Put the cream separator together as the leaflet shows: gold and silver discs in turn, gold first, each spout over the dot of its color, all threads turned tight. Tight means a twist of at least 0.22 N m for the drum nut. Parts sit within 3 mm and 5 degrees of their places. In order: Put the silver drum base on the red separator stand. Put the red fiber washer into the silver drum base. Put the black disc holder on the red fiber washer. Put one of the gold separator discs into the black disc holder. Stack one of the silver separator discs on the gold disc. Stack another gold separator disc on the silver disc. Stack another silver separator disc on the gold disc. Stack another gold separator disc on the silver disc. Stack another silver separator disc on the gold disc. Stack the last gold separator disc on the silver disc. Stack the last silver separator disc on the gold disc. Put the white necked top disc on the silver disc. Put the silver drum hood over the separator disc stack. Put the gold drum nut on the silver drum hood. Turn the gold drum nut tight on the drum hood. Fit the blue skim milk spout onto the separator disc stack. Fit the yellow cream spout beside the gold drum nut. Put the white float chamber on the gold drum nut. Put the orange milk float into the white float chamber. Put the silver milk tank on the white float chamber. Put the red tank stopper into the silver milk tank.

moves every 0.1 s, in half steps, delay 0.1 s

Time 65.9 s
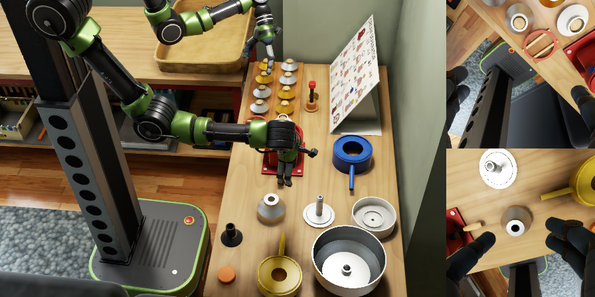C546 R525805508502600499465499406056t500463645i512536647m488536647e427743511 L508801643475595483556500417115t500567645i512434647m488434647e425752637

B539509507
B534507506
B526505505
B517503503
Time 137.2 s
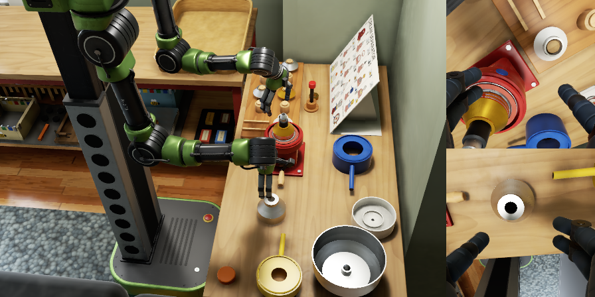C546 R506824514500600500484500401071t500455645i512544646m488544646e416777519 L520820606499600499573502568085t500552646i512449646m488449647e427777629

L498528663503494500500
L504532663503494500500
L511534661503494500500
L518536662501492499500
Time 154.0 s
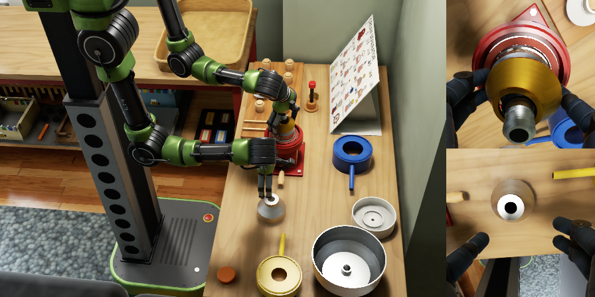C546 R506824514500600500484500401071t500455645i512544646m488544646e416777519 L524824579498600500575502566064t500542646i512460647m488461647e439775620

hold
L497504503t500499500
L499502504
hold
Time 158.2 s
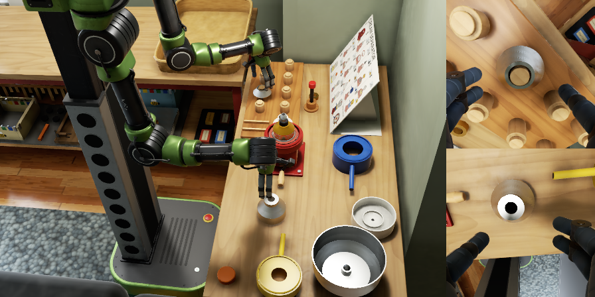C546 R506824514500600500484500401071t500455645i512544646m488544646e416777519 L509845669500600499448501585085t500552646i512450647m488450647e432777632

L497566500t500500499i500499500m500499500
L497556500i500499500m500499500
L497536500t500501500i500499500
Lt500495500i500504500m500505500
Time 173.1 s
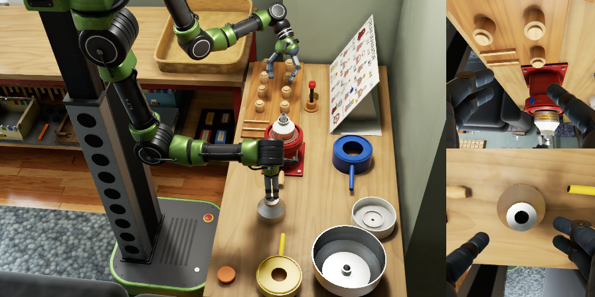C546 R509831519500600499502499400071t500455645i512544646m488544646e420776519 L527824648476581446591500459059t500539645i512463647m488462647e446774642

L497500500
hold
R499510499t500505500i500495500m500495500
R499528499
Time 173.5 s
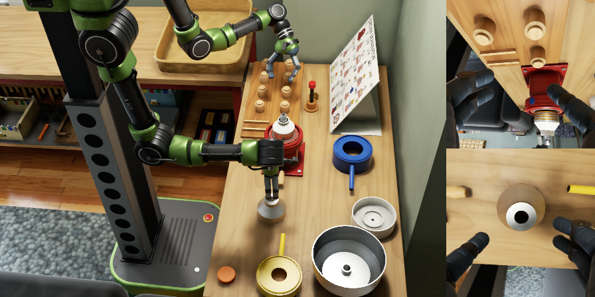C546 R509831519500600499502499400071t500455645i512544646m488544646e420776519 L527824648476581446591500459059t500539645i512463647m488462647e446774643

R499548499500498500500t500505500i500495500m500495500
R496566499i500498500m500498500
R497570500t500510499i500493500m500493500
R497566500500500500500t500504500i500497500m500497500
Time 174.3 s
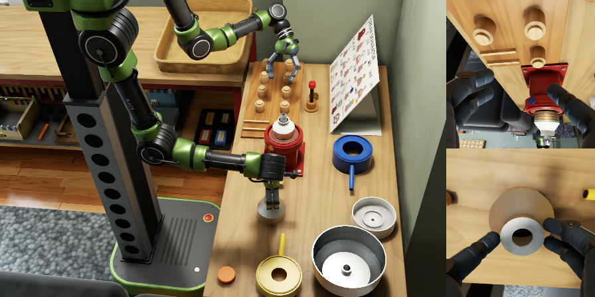C546 R509847519500600499502499400045t500469644i512532646m488532646e422776519 L527824648476581446591500459059t500539645i512463647m488462647e446774642

Rt500501500i500499500m500499500
Rt500510498i500493499m500494499
Rt500518495i500487497m500487497
Rt500521493i500484496m500484496
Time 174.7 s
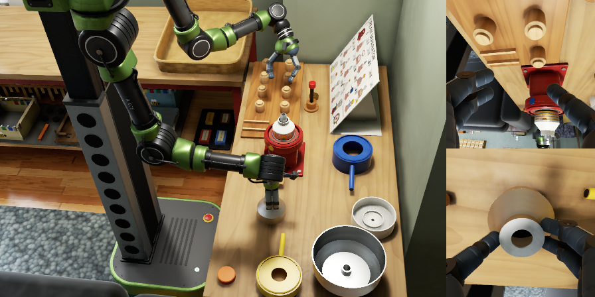C546 R509848518500600499502499400041t500471645i512530646m488529646e422776519 L527824648476581446591500459059t500539645i512463647m488462647e446774642

R497500500
Rt500520493i500482495m500482495
hold
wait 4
R496470501
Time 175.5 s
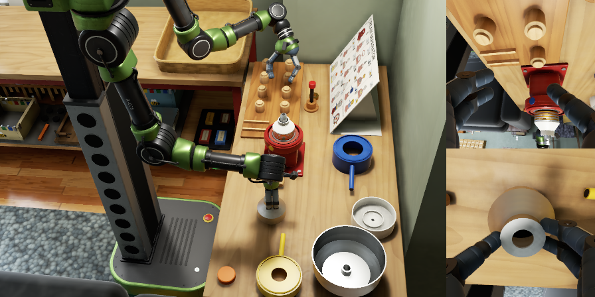C546 R509848519500600499502499400039t500473644i512529646m488529646e422776519 L527824648476581446591500459059t500539645i512463647m488462647e446774643

R499436507500498500500
R503396523500496500500
R509372539500494500500
R514360563500492500500
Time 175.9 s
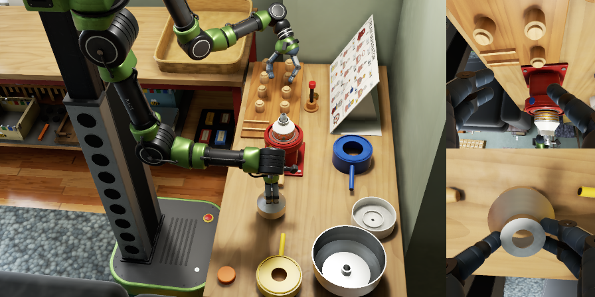C546 R509839520500600499503499400039t500473644i512529646m488529646e421776519 L527824648476581446591500459059t500539645i512463647m488462647e446774643

R518362582500490500500
R523370600500490500500
R524378613500490500500
R529388623503490500500
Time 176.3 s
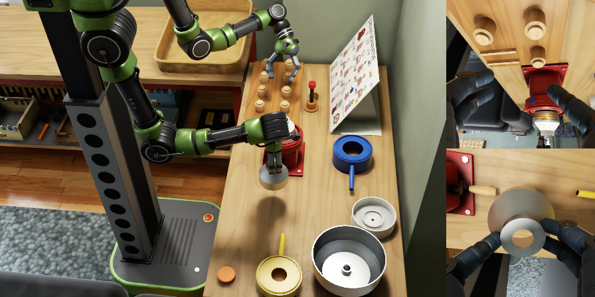C546 R512815533500600498508498400039t500473644i512529646m488529646e425775521 L527824648476581446591500459059t500539645i512463647m488462647e446774643

R527396630503490500500
R530406635503490500500
R530418641500490500500
R533440644500492500500
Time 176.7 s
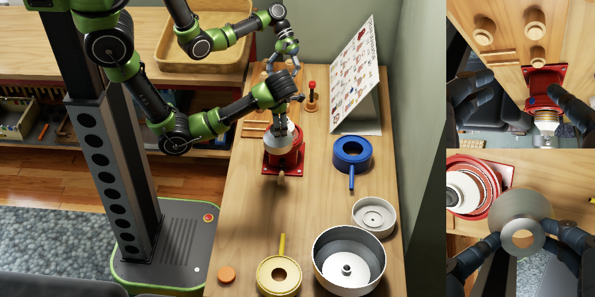C546 R518797554500600499514499401039t500473644i512529646m488529646e437772526 L527824648476581446591500459059t500539645i512463647m488462647e446774642

R532466637500492500500
R521512599
R509554554
R500580517
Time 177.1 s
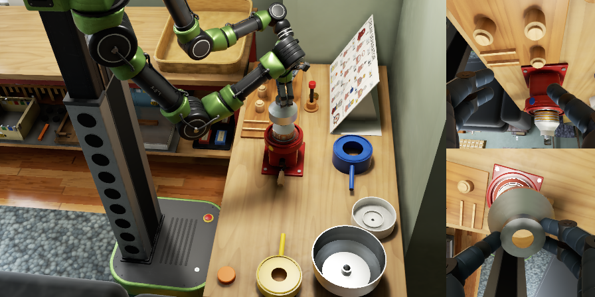C546 R524789578500600498519498402039t500473644i512529646m488529646e448767536 L527824648476581446591500459059t500539645i512463647m488462647e446774642

R497580500
R496554496
hold
hold
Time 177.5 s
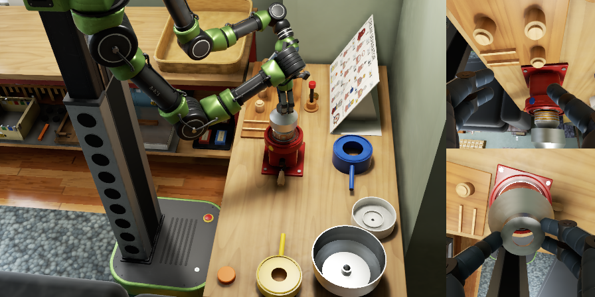C546 R524802580500600498519498402039t500473644i512529646m488529646e445768535 L527824648476581446591500459059t500539645i512463647m488462647e446774642

hold
hold
R497500497
L497500497
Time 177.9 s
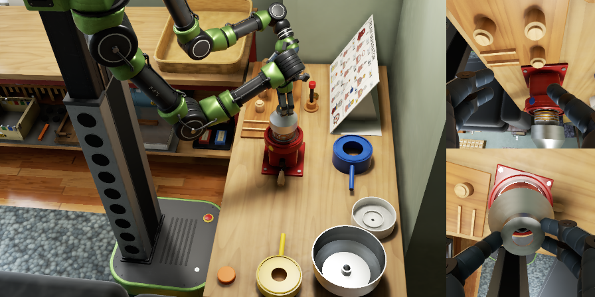C546 R524803580500600498519498402039t500473644i512529646m488529646e445768535 L527824648476581446591500459059t500539645i512463647m488462647e446774642

hold
R497500497
hold
hold
R496514499
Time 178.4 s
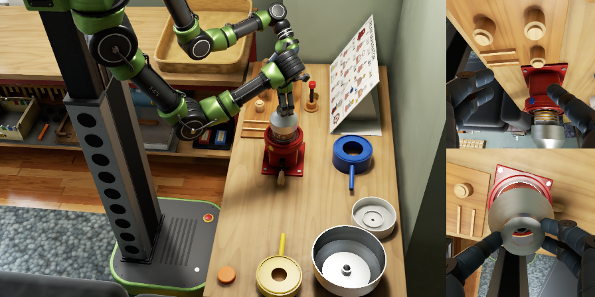C546 R524803580500600499519498402039t500473644i512529646m488529646e445768535 L527824648476581446591500459059t500539645i512463647m488462647e446774642

R494526500497500500500
R494538500
R494540500
R496540499
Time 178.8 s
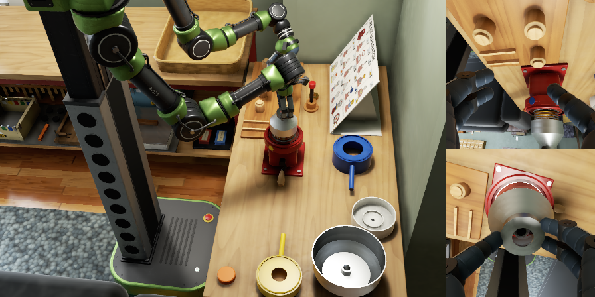C546 R524807580500600497519497402039t500473644i512529646m488529646e444769535 L527824648476581446591500459059t500539645i512463647m488462647e446774642

R496538499
R496526499
R496514499
hold
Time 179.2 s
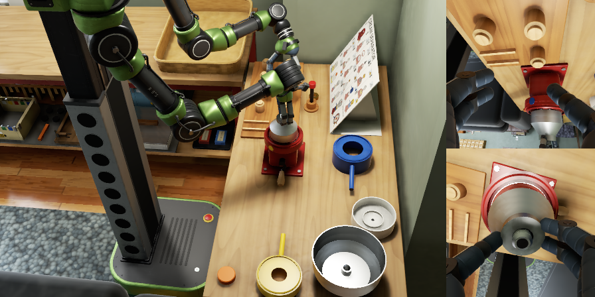C546 R524813580500600497519497402039t500473644i512529646m488529646e443769535 L527824648476581446591500459059t500539645i512463647m488462647e446774642

hold
hold
Rt500514496i500486497m500486497 L521500510507496496500
Rt500505499i500495499m500495499 L547500521515492493500
Rt500499500i500501500m500501500 L580504536530488490500
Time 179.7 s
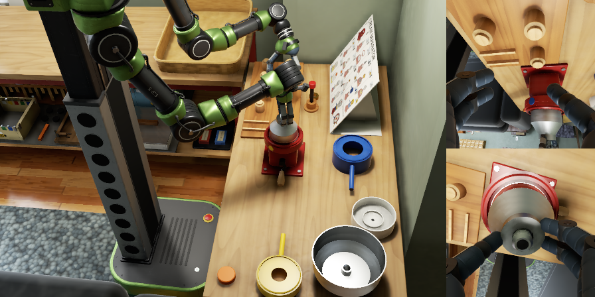C546 R524813580500600497519497402039t500473644i512529646m488529646e443769535 L528824648477581447592500460059t500539645i512463647m488462647e446774643

R497496497t500498500i500502500m500502500 L601514542541484487500
R494476489501500496500t500498500i500503500m500503500 L614528546549480484500
R488452472503500489500t500497500i500504500m500504500 L615546548556476482500
R478432440505502477500t500486500i500512500m500512500 L601566542556476482500
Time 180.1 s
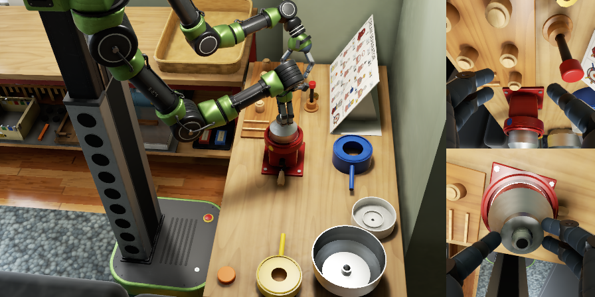C546 R524812580501600497519497402045t500470645i512531646m488531647e443769535 L544827656486592463595502468059t500539645i512463647m488462647e454772645

R467422407508504466500t500486501 L583584533554478485500
R459420385509504456500 L553588520544484489500
R456422371509504450500i500504500m500504500 L527580509534488491500
R453426365509504448500 L509552503521492495500
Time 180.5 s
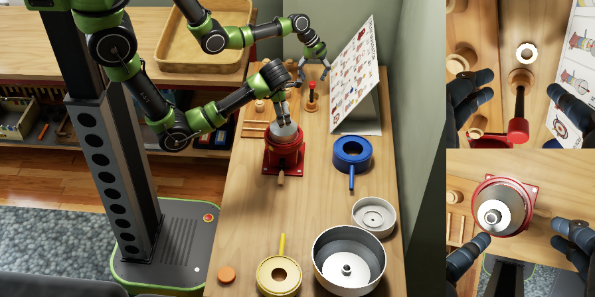C546 R520800567518598502517499401068t500456645i512542646m488542647e431774528 L561840663496600491598502481059t500539645i512463647m488462647e461769643

R453428362508506446500t500504500i500495500m500495500 L499528499511496497500
R453430359508506446500t500512500i500488500m500488500
R453432359506506445500t500512500i500488500m500488500
R454436361506506448500t500512500i500488500m500488500
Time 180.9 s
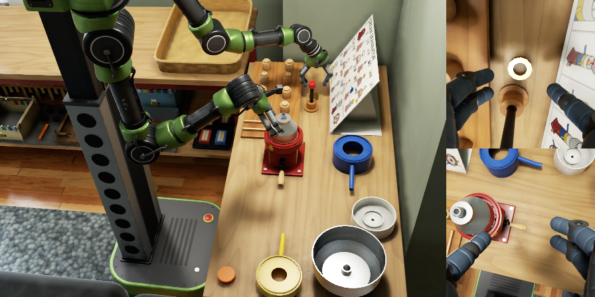C546 R514786543548588507514500401062t500460646i512539647m488539647e409777522 L562847663498600500599502484059t500539645i512463647m488462647e462769642

R457440366505506452500t500502500i500498500m500498500
R463450383505504460500t500509498i500493499m500493499
R470460407504504470500t500502500i500498500m500498500 L497500500
R481476439501502482500t500509498i500493499m500493499
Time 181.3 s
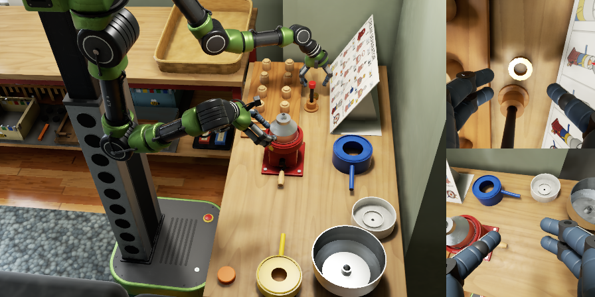C546 R507775521571570508511501401042t500470645i512529646m488530647e394776527 L562847663498600500599502484059t500539645i512463647m488462647e462769642

Rt500501500i500498500m500498500
Rt500506499i500495499m500495499
Rt500498501i500501500m500501500
Ri500501501m500501501
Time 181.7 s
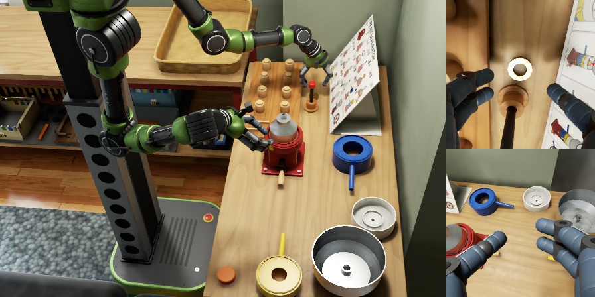C546 R506772514576564508511500401032t500476644i512524646m488524646e394776529 L562847664498600500599502484059t500539645i512463647m488462647e462769642

Ri500501501m500501501
hold
hold
R496504499
L496498499
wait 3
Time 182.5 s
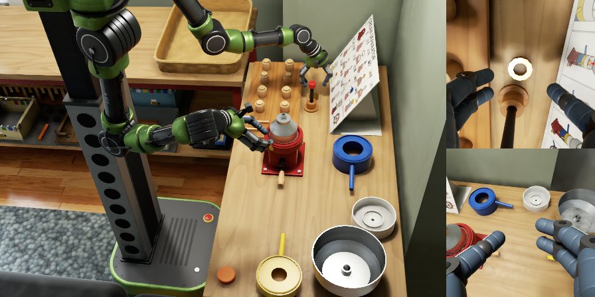C546 R505772514576564508511500401034t500474645i512525647m488525647e394776529 L562847663498600500599502484059t500539645i512463647m488462647e462769642

L496518499t500495500i500505500m500505500
L496536496500498500500
L494558497m500505500
L494566497t500497500i500503500
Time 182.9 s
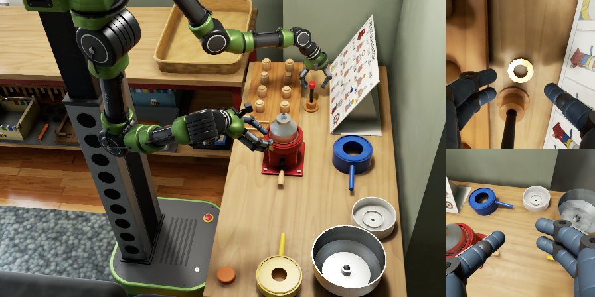C546 R505772514576564508510500401034t500474645i512525647m488525647e394776529 L562851663498600500599502485052t500535645i512466647m488466647e462769642

L496566499t500499500i500501500m500501500
L494556497m500501500
L496534499
L493514499t500496500i500504500m500505500
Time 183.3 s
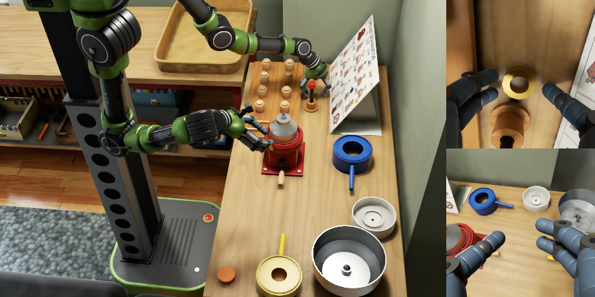C546 R505772514576564508511500401034t500474645i512525647m488525647e394776529 L562862663498600500599502485049t500533645i512468647m488467647e468766643

Lt500489500i500511500m500511500
L491498497499502499500t500497499i500503499m500503499
Lt500492498i500506498m500506498
Lt500489497i500508498m500508498
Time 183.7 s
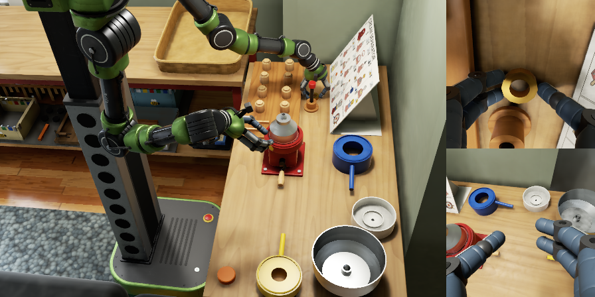C546 R505772514576564508511500401034t500474645i512525647m488525647e394776529 L562863663499600500599501485036t500527645i512474646m488474646e469765644

hold
L494496500
Li500508498m500508498
hold
R497498500 L496492499t500495499i500505499m500505499
R497488500e525488483 L496482499e540460505
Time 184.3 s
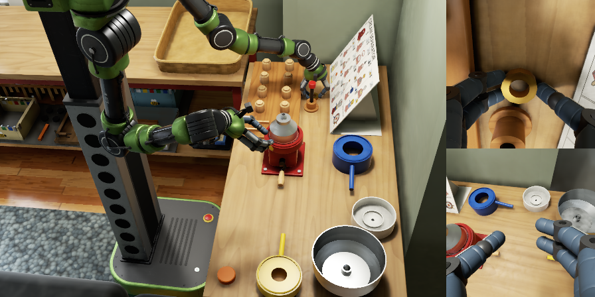C546 R505772514576564508511500401034t500474645i512525647m488525647e394776529 L562863663499600500599501484032t500525644i512475646m488476646e469765644

R496470499e525470483 L494464497t500494499e540442505
R496452499e525456483 L494444497e537430505
R494438497e531452480 L494430497e528430502
R496438499e531452480 L494432497t500493498i500506499m500506499e530430504
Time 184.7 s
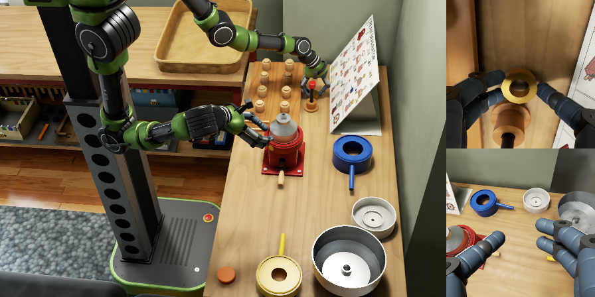C546 R506767514576564508511500401034t500474645i512525647m488525647e394771529 L562858663499600500599501484033t500525645i512475646m488476646e468761644

R496442499e529452481 L496436499t500492498i500507499e534428505
R496450499e528452483 L493444499t500491497i500508498m500507498e538426506
R496452499e525452483 L494446500e541424506
R496454499e524452484 L493450499e543424508
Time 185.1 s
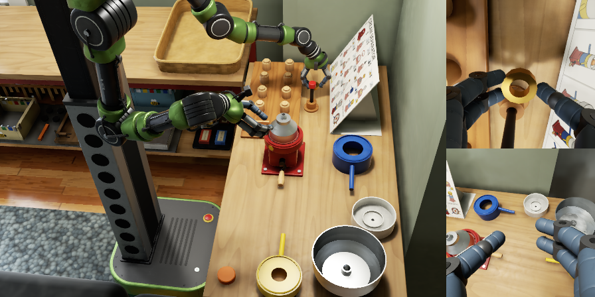C546 R505756514576564508511500401034t500474645i512525647m488525647e394762529 L562847663499600500599501484033t500525645i512475646m488476646e467753643

R496462499e521452487 L496456499e550418509
R496478499e522466486 L494472497e552432509
hold
hold
